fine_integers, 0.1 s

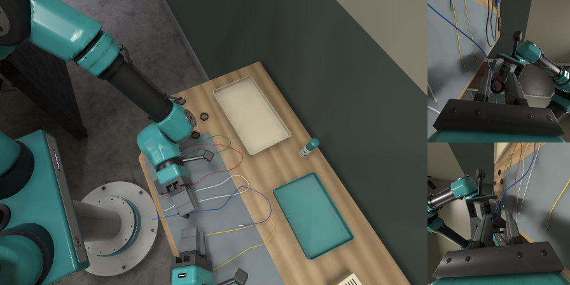R 481 -310 106, 38 88 -28, 22 -38 -90, 26. L 497 -248 108, -1 -99 -12, -19 -12 97, 28. Camera 528 -335 686, 16 34 -93, 89 -45 -1
48082,-31021,10580,-18898,444,-5271,2645,49683,-24801,10831,16868,-1722,1365,2770

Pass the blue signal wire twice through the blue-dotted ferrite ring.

47148,-31012,10413,-18071,728,-5509,2645,49688,-24789,10805,16865,-1722,1364,99
